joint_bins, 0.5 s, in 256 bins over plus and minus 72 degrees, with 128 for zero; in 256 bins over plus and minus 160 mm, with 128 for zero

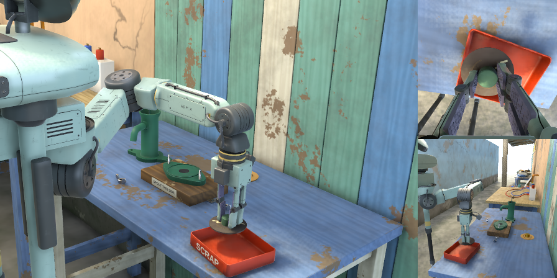R joints -41 103 81 126 -106 -90 84, 572 -154 87, 0 0 -100, 17 -99 0, 30. Torso joints 601. Base. Camera -288 -1020 727, 63 70 -34, 75 -66 4

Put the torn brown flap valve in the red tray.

136 129 130 128 128 129 120 0 128 128 128 128
